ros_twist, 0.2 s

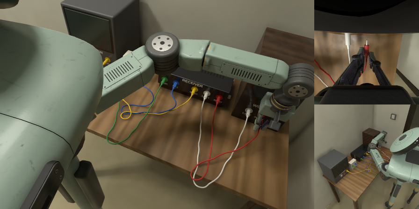R 483 -603 850, 17 -4 -98, -21 -98 0, 12. Base. Camera -38 -296 1447, 66 8 -75, 19 -98 6

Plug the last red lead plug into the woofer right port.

twist: {linear: {x: 0.019, y: -0.004, z: -0.001}, angular: {x: 0.00, y: 0.00, z: 0.00}}
gripper: {position: 0.000}
cmd_vel: {linear: {x: 0.000, y: 0.000}, angular: {z: 0.00}}
